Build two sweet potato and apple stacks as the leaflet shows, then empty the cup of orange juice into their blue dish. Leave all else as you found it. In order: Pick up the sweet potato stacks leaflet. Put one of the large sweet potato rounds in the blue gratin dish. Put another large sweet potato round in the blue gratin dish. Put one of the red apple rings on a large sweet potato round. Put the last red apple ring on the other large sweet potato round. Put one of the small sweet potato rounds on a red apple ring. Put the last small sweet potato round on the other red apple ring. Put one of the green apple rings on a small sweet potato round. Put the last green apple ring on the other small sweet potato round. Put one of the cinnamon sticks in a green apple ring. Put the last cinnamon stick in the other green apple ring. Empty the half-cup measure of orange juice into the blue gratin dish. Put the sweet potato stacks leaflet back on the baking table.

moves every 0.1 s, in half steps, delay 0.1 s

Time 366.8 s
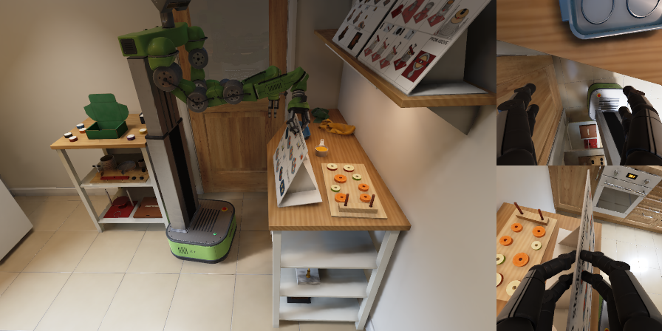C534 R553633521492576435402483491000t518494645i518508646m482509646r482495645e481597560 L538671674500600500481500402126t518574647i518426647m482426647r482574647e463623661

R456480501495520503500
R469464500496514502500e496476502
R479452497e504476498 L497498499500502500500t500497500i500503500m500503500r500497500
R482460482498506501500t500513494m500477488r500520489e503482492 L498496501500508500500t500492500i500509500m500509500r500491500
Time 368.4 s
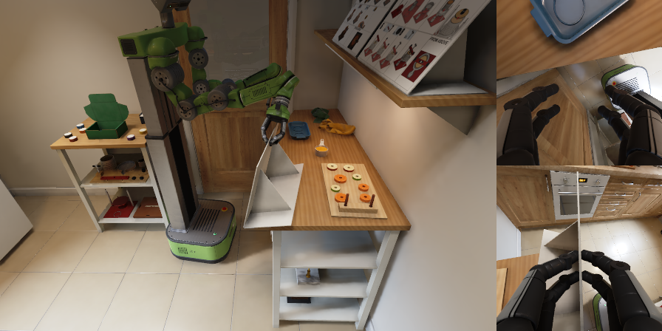C534 R518624479466573440406480529000t518495645i518508646m482509646r482496645e467597539 L540667677500600501438500421067t518545647i518462647m482462647r482538647e466623662

R424496430498514501500 L502494508500526500500t500499499i500506499m500506499r500494499
R423496433500514500500 L502492508500526500500t500494499i500514498m500514498r500486498
R421496438500514500500 L502492508500524500500t500498500i500503500m500503500r500497500
R418498442498514501500 L500492509500524500500i500496500m500496500r500504500
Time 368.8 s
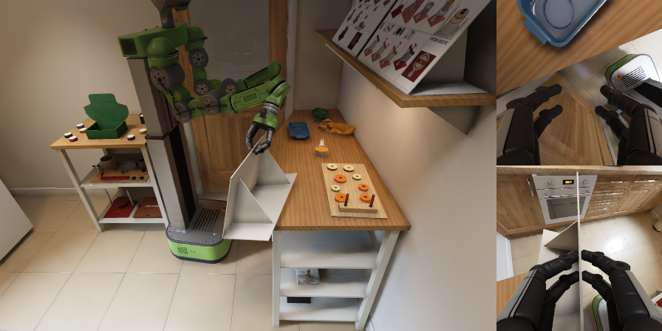C534 R505624465461573444409480537000t518495645i518508646m482509646r482496645e461599532 L541666678500600500426500432057t518539647i518465646m482465646r482535646e468623663

R416498445498516501500 L502492508499526498500i500492501m500492501r500508501
R415496448500516500500 L501494506499522498500
R412496451500516500500 L500494504500518500500
R409496455498514501500 L500496504500510500500
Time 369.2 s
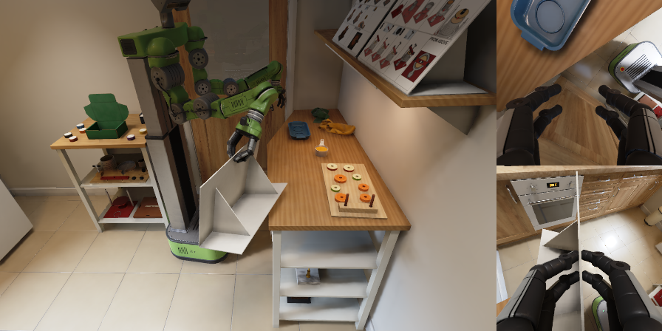C534 R488624453455573448414480547000t518495645i518508646m482509646r482496645e453601526 L542665680500600500415500447055t518536647i518465646m482465646r482535646e469623664

R409498459498514501500i500476486r500518490 L499498503500504500500
R415498466500514500500
R423496473500512500500
R440496482501510502500
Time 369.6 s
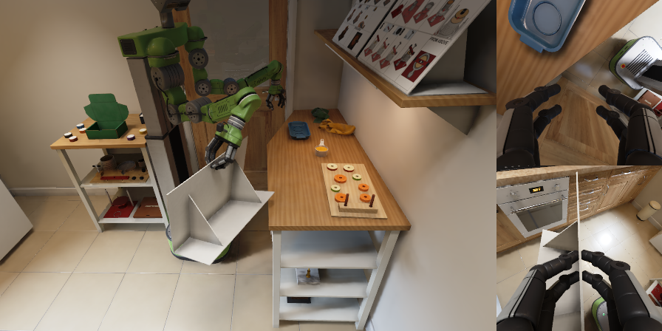C534 R467624442450573454420480557000t518495645i518508646m482509646r482496645e446603522 L542664680500600500412500453056t518536647i518464647m482464647r482536647e469623664

R459496489
R478496495498504501500
hold
hold
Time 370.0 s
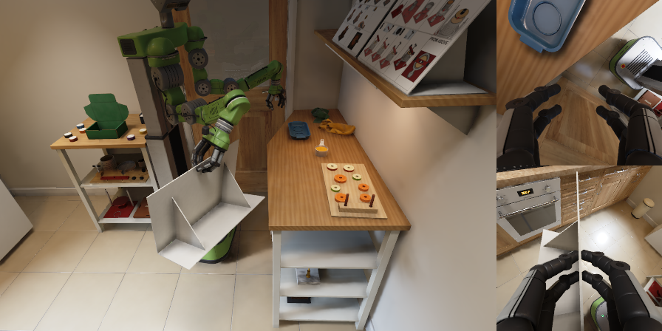C534 R458624439447573457423480560000t518495645i518508646m482509646r482496645e442604521 L542664680500600500412500453056t518536647i518464647m482464647r482536647e469623664

hold
hold
L496498502
R500496504 L495498504
